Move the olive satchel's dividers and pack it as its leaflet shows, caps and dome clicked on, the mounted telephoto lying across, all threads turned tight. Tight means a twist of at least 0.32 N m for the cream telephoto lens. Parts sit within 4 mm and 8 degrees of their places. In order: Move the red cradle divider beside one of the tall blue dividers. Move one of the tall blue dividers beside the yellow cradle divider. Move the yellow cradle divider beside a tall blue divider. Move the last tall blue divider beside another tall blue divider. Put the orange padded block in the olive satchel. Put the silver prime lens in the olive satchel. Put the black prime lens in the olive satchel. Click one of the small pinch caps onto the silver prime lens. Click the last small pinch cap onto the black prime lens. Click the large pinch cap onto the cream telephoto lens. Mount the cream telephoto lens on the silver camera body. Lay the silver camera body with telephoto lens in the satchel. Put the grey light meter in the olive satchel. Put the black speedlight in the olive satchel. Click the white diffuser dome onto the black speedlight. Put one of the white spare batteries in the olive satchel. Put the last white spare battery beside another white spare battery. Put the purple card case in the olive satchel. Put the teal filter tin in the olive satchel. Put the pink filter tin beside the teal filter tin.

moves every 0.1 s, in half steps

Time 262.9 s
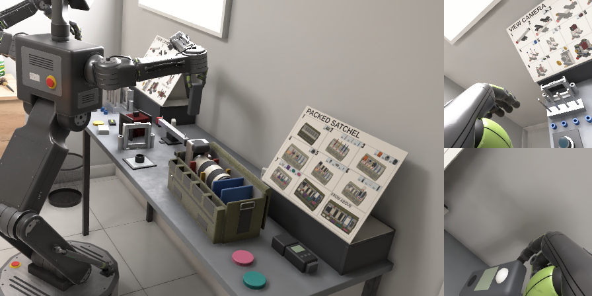C522 R492637764510599488581499559033t516513624i515578625m506545563r489543556l478542551e489593682 L339613805511598513438517424080t515501624i521406626m504405625r487405622l472405607e257607753

R493436441496470496500l501500500
R491430437496466496500e514474435
R489430439496466496500
R491436443496468498500
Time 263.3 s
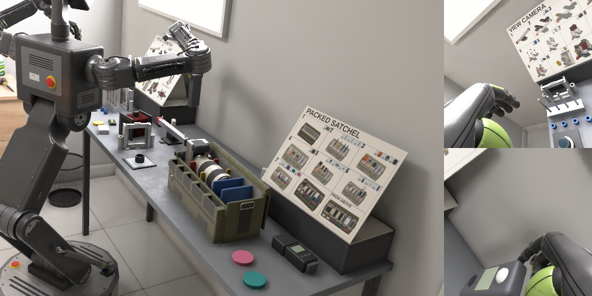C522 R490622751516598489564498577033t516513624i515578625m506545563r489543556l478542551e493588668 L339613805511598513438517424080t515501624i521406626m504405625r487405622l472405607e257607753

R492446451496474498500
R495466469496484498500
R497486488498494500500
hold
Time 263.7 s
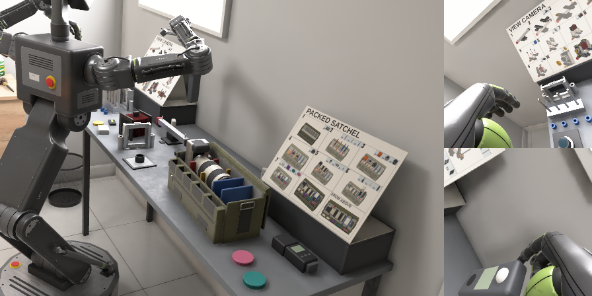C522 R489617746519598489556499583033t516513624i515578625m506545563r489543556l478542551e493587661 L339613805511598513438517424080t515501624i521406626m504405625r487405622l472405607e257607753

R500498500
hold
Rt500522496i503479496
B498497498
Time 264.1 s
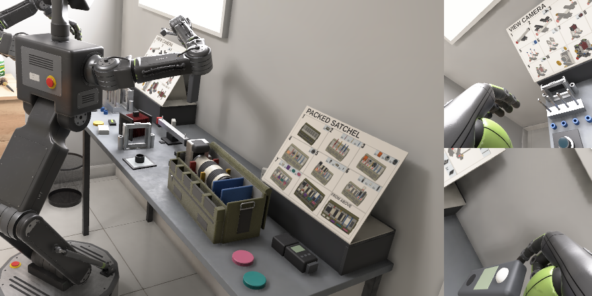C522 R489617746518598489556499583033t515513624i515578625m506545563r489543556l478542551e493587661 L339613805511598513438517424080t515501624i521406626m504405625r487405622l472405607e257607753

B492490492
B483480483
B474470474
B467462467
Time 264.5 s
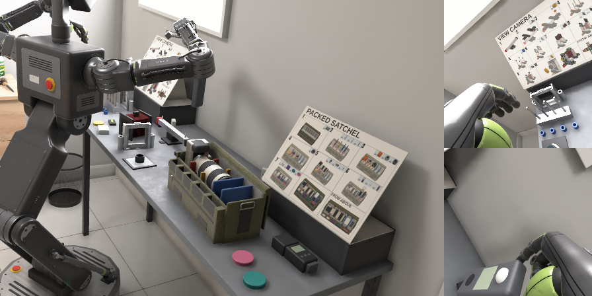C522 R498617727518598487561499579033t515513624i516578625m506545563r489543556l478542551e497587645 L351613795512598512433517427080t515501624i521406626m504405625r487405622l472405607e265607748

B462456462
B460453460
B460454460
B462457462
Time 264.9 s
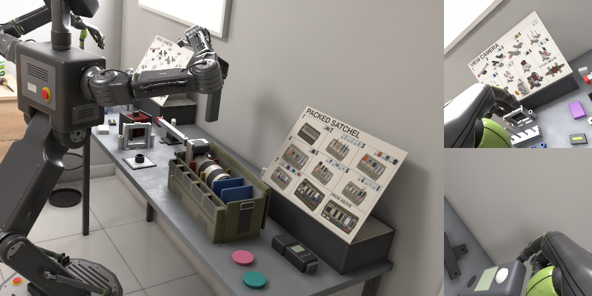C522 R513617685516598486570499571033t515513624i516578625m506545563r489543556l478542551e501587606 L376612769513598511425517436080t515501624i521406626m504405625r487405622l472405607e283607735

B466461466
B472468472
B480477480
B490488489
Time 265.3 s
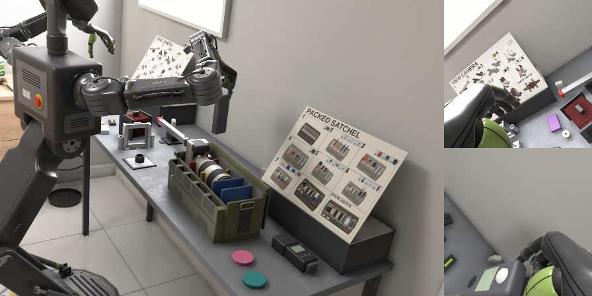C522 R519617657515598485575499566033t515513624i516578625m506545563r489543556l478542551e501587577 L388612752514598511421518442080t515501624i521406626m504405625r487405622l472405607e295607724

B496493495
B495489492
B490477484
B483465474
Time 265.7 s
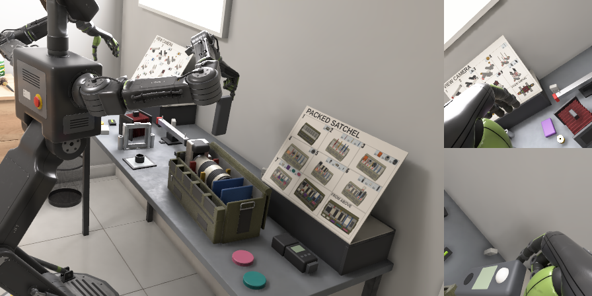C522 R522617650515597483577500563033t515513624i516578625m506545563r489543556l478542551e502587567 L395614749515599508419517444080t515501624i521406626m504405625r487405622l472405607e300607721

Rt502522497 B478455467
B474448463
B473445461
B472445460
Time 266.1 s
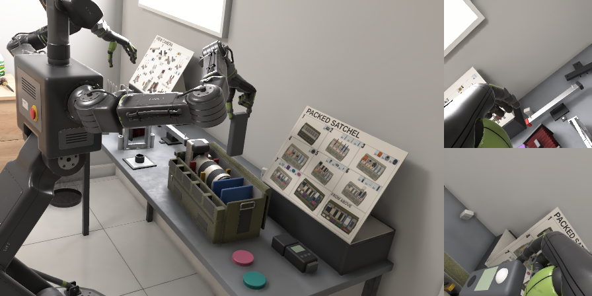C522 R534617605512598483584499554033t515513625i516578625m506545563r489543556l478542551e503587531 L419612718515598508413518454080t515501624i521406626m504405625r487405622l472405607e320607706

B474448462
B477453466
B482462472
B486472479
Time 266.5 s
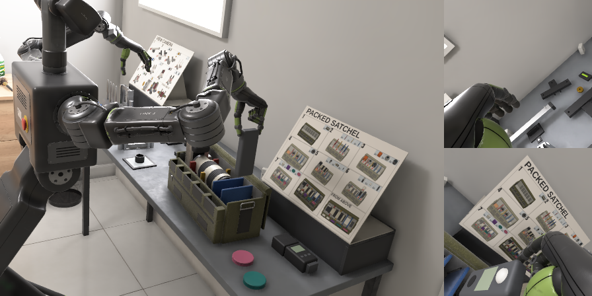C522 R539617570510598482589499546033t515513625i516578625m506545563r489543556l478542551e502587498 L435612694516598507409517463080t515501624i521406626m504405625r487405622l472405607e337607690

B492484488
hold
hold
hold
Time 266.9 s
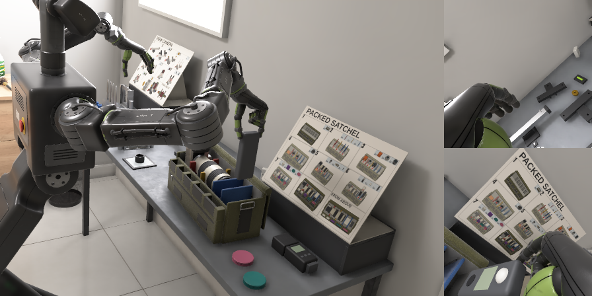C522 R538617568511598481589499545033t515513625i516578625m506545563r489543556l478542551e501587491 L437613693516598506408517464080t515501624i521406626m504405625r487405622l472405607e339607686

hold
hold
hold
hold
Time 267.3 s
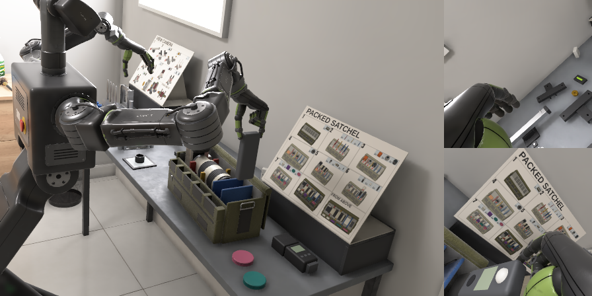C522 R539617566510598481590499545033t515513625i516578625m506545563r489543556l478542551e500587491 L437613691516598506408518464080t515501624i521406626m504405625r487405622l472405607e340607687

hold
Rt503522496i501479496
hold
R498502500
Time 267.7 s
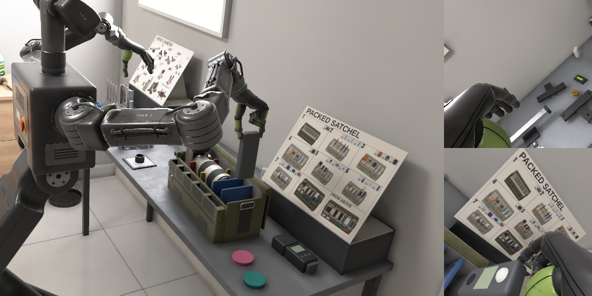C522 R539617567510598481589499545033t517513625i515578625m506545563r489543556l478542551e501587491 L437613692516598506408517464080t515501624i521406626m504405625r487405622l472405607e340607687

R500516502
R500532504498500500500
R500546504t500522496
R500558500
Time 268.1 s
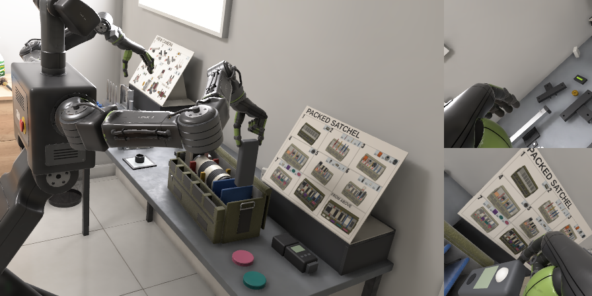C522 R539625568510597480589500545033t517513625i514578625m506545563r489543556l478542551e501589492 L437613692516598506408517464080t515501624i521406626m504405625r487405622l472405607e340607687

R498574498
R498582498
R498584498t499522496e503528494
R498584498e502526496
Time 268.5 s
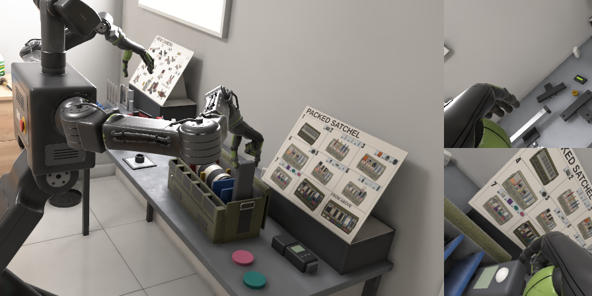C522 R539644568510597480589500545033t516513625i514578625m506545563r489543556l478542551e502596490 L437613692516598506408517464080t515501624i521406626m504405625r487405622l472405607e340607687

R498582498e502526496
R498576498
R498566498
R498546498
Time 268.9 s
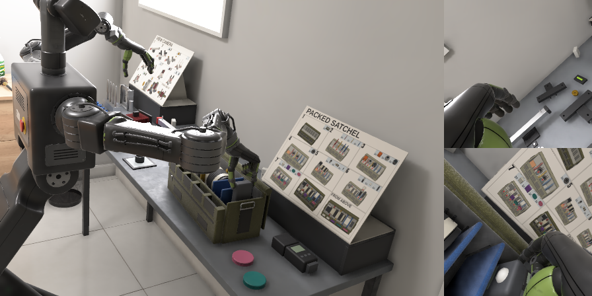C522 R539660568510597480589500545033t516513624i514578625m506545563r489543556l478542551e503602490 L437613692516598506408517464080t515501624i521406626m504405625r487405622l472405607e340607687

R498520498
hold
hold
R498504498
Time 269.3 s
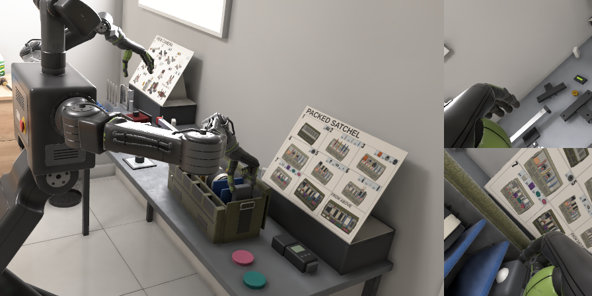C522 R539661568510597480589500545033t516513624i514578625m506545563r489543556l478542551e503603490 L437613692516598506408517464080t515501624i521406626m504405625r487405622l472405607e340607687

R498512498t499522496i503479496
R498514498
R498510498
hold
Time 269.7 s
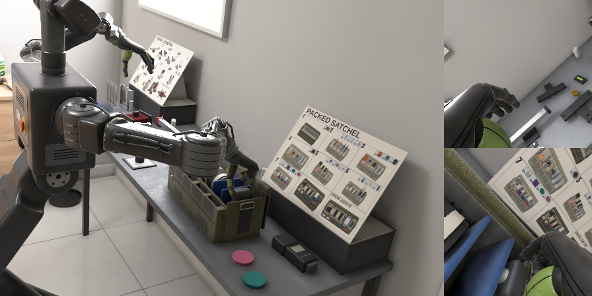C522 R539665568510597480589500545033t514514624i515578625m506545563r489543556l478542551e503605490 L437613692516598506408517464080t515501624i521406626m504405625r487405622l472405607e340607687

hold
hold
R500498498t501515498i501485498
Rt500504500i500496500
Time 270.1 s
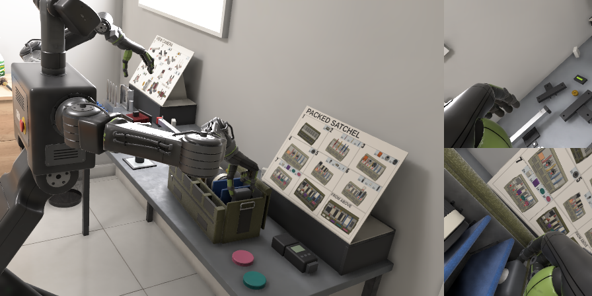C522 R539665568510597480589500545033t514513624i515579625m506545563r489543556l478542551e503605490 L437613692516598506408517464080t515501624i521406626m504405625r487405622l472405607e340607687

Rt500499500i500501500
R498498500t500497500i500503500
Rt500495500i500505500m500500501
Rt501496500i500506500m500499505r500498503l500500503
Ri500504500m500500506r500498506l501498505
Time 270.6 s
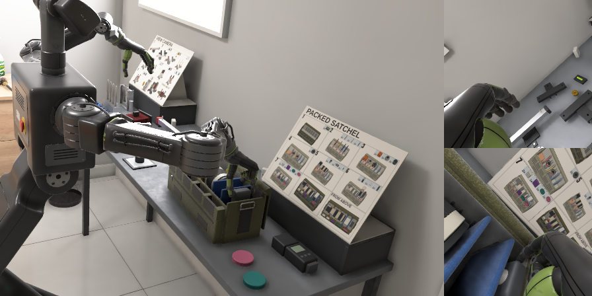C522 R539665568510597480589500545041t514508624i515584626m506544564r490542557l478542552e503605491 L437613692516598506408517464080t515501624i521406626m504405625r487405622l472405607e340607687

Rt501500500i500501500m500500506r500499504l501497504
R498494498m500500506r500500502l501498504
R498478498m500499505r500500502l500499503
R498456498l500500503
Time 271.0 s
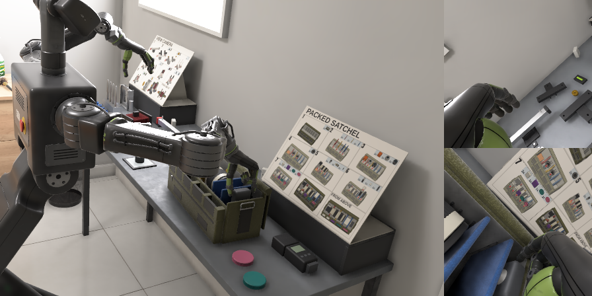C522 R539663568510597480589500545041t515508624i515585626m506544572r490541562l479539557e503604490 L437613692516598506408517464080t515501624i521406626m504405625r487405622l472405607e340607687

R498436498m500500502r500500502
R498422496r500500502e496468498
R498410498r500500502e496462500
R498406498r500500502e496462502
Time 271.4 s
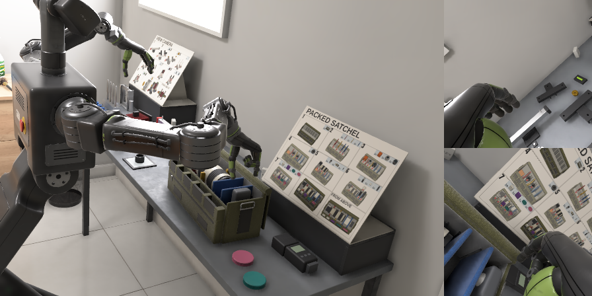C522 R539647568511597480589499545041t515508624i515585626m506544574r490541564l478539559e502598489 L437613692516598506408517464080t515501624i521406626m504405625r487405622l472405607e340607687

R498404498500498500500
R500404498
R500412498
R498428498
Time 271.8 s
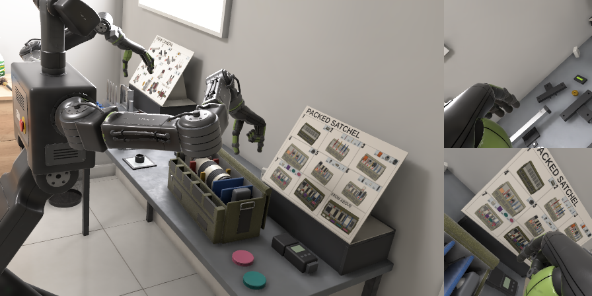C522 R539627568511597481589499545041t515508624i515585626m506544574r490541566l478539559e501591490 L437613692516598506408517464080t515501624i521406626m504405625r487405622l472405607e340607687

R498460498
R498486498
hold
hold
hold
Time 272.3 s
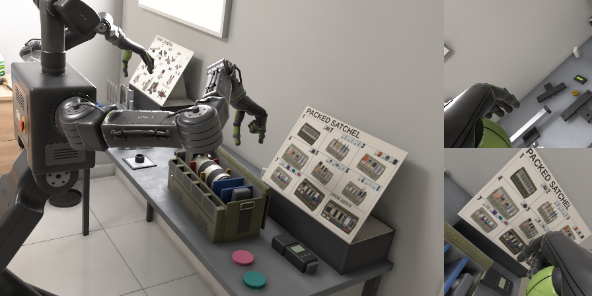C522 R539622568511597480589499545041t515508624i515585626m506544574r490541566l478539559e501589491 L437613692516598506408517464080t515501624i521406626m504405625r487405622l472405607e340607687

Lt500502500i499498500m500508499r500502500
Lt500505500i497494500m500530489r500520496l501509503
Lt500509500i495490499m501544471r501546479l504536500
Lt501509499i496491498m502539456r502550455l507555477
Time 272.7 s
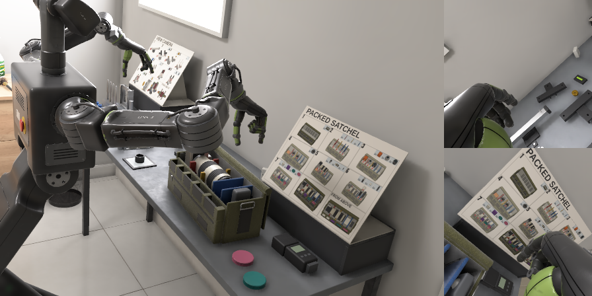C522 R539622568511597480589499545041t515508624i515585626m506544574r490541566l478539559e501589491 L437613692516598506408517464072t515508624i517398625m504444605r488440610l475430610e340607687

Lm502521465r503531451l505545454
Lt500503499i499498499m501507482r501510467l503519457
Lm500502493r501501487l499500477
Lm500501495r500500496l500499494
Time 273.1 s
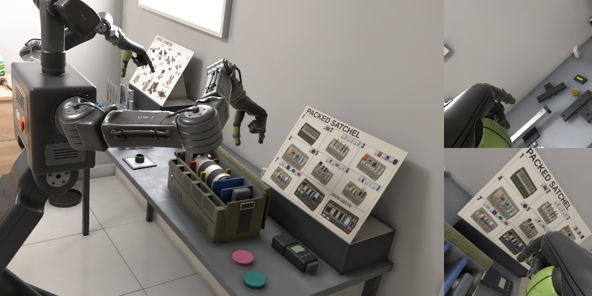C522 R539622568511597480589499545041t515508624i515585626m506544574r490541566l478539559e501589491 L437613692516598506408517464071t515512623i516395624m506456578r490460568l479462564e340607687

Lm500500496l501500498
Ll501500498
Ll500499497
Ll500500498
R497496492502498500500 L504500494502496502500t500490502i499512502l500500499
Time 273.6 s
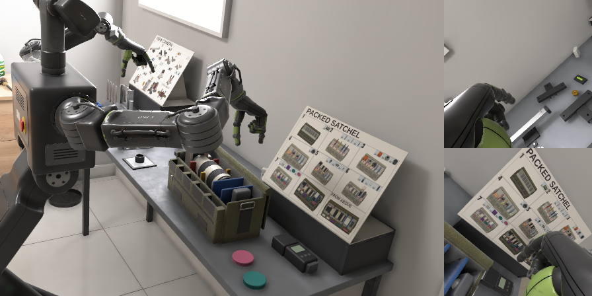C522 R539622568511597480589499546041t515508624i515585626m506544574r490541566l478539559e501589491 L437613692516598506409517463071t515512623i515395624m506456574r490460566l479461560e340607687

R488490473508494499500 L521510488503482510500
R482482454514488499500 L536518479505472516500t500491501
R477476438518482500500 L542518475508468519500t500495500i500505500
R472474429520480500500 L542516475508466519500t500496500
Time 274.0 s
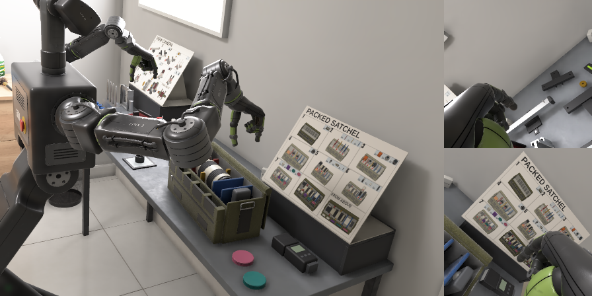C522 R535618558513599492584493554041t515508624i515585626m506544574r490541566l478539559e496593479 L444617689503599513416509446054t515501624i515408625m506456574r490460566l479461560e357611692

R468474427522480500500 L542516475508466519500e611496511
R468474431522478500500 L540518477508468519500t501485501i501514501m500500498r500500498l500499498e596476504
R471474437520480500500 L540518479508468519500t500498500i501500500m501500500r500500499l500500499e588466499
R478478450516484499500e467518467 L542518481506468519500i500497500m500500501r500500501e579450493
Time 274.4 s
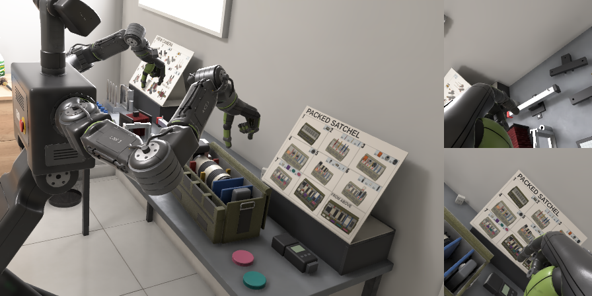C522 R529613545514599509575483564041t515508624i515585626m506544574r490541566l478539559e481601461 L453620684486598517431503428043t515493625i515414626m506456574r490460565l478461559e379608693

R488490475e474516478 L544520482506468519500m500500501r500500501l501500501e569428486
Re489502493 L542520483509466517500e564416477
L540520483509468517500e569420470
L538518483507468517500t500501500e573430462
